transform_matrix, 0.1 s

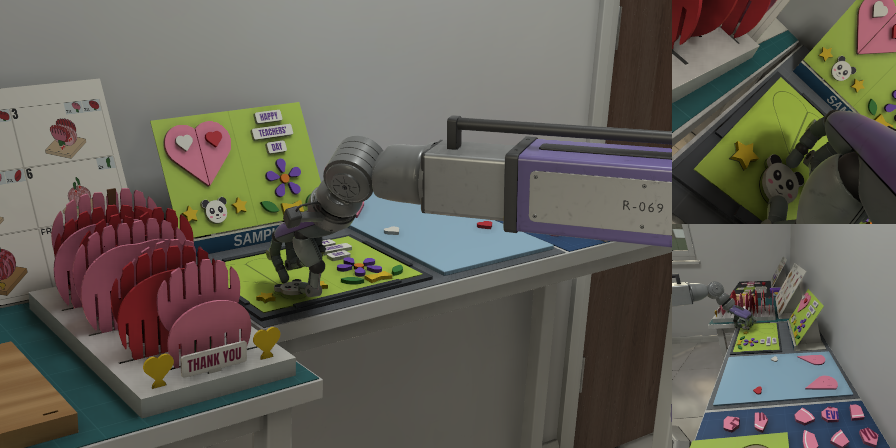R 707 129 6, 0 -1 -100, 96 -27 0, 12, tips 17 25 104, 18 71 105, 7 32 70, -8 28 64, -17 31 57. Base. Camera -221 1232 601, 58 -75 -33, -78 -62 2
matrix: 0.267 0.964 -0.001 0.707 0.964 -0.267 -0.006 0.129 -0.006 0.001 -1.000 0.006; gripper: 0.012; thumb: 0.017 0.025 0.104; index: 0.018 0.071 0.105; middle: 0.007 0.032 0.070; ring: -0.008 0.028 0.064; little: -0.017 0.031 0.057
base: 0.000 0.000 0.000

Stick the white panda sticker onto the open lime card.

matrix: 0.266 0.964 -0.001 0.709 0.964 -0.266 -0.003 0.128 -0.003 0.000 -1.000 -0.001; gripper: 0.000; thumb: 0.017 0.033 0.101; index: 0.018 0.061 0.102; middle: 0.007 0.033 0.070; ring: -0.008 0.028 0.063
